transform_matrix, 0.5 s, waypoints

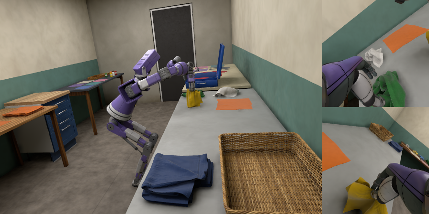R 600 -14 150, -1 1 -100, 18 -98 -1, 0, tips 17 44 122, 21 58 125, 4 58 124, -13 55 121. L 532 297 193, 0 0 -100, -100 -1 0, 59, tips 15 -10 125, 21 -84 125, 4 -84 125, -13 -85 122. Base. Camera 798 -1996 608, -24 93 -28, 97 21 -12
right matrix: 0.984 0.180 -0.012 0.600 0.180 -0.984 0.009 -0.014 -0.010 -0.011 -1.000 0.150; gripper: 0.000; thumb: 0.017 0.044 0.122; index: 0.021 0.058 0.125; middle: 0.004 0.058 0.124; ring: -0.013 0.055 0.121
left matrix: 0.010 -1.000 0.004 0.532 -1.000 -0.010 0.000 0.297 0.000 -0.004 -1.000 0.193; gripper: 0.059; thumb: 0.015 -0.010 0.125; index: 0.021 -0.084 0.125; middle: 0.004 -0.084 0.125; ring: -0.013 -0.085 0.122
base: 0.000 0.000 0.000

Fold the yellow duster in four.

right matrix: 0.940 0.341 0.003 0.607 0.341 -0.940 0.000 -0.026 0.003 0.002 -1.000 0.192; thumb: 0.017 0.054 0.118; index: 0.021 0.051 0.123; middle: 0.005 0.056 0.123
left matrix: 0.010 -1.000 0.004 0.533 -1.000 -0.010 0.001 0.297 -0.001 -0.004 -1.000 0.193; thumb: 0.015 -0.009 0.125; middle: 0.004 -0.083 0.125
